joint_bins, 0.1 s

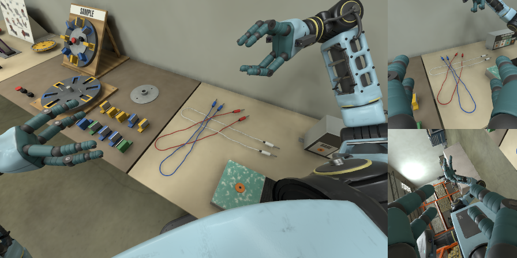R joints 19 65 14 104 -37 89 -32, 394 -264 390, 5 97 -22, -34 -19 -92, 46, tips 19 -31 131, 19 31 131, -19 31 131, -19 -31 131. L joints 4 20 22 138 -80 86 -124, 373 140 312, 30 -94 -16, -95 -30 -4, 112, tips 19 66 131, 19 -66 131, -19 -66 131, -19 66 131. Torso joints 691. Base. Camera 121 -26 562, 55 -20 -81, -34 -94 0

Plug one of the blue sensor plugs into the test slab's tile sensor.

123 127 127 129 128 120 137 106 128 128 128 128 128 128 128 128 128 128 128 128 128 128 128 128 128 128 128 255 128 128 128 128 128 128 128 128 128 128 128 128 128 128 128 128
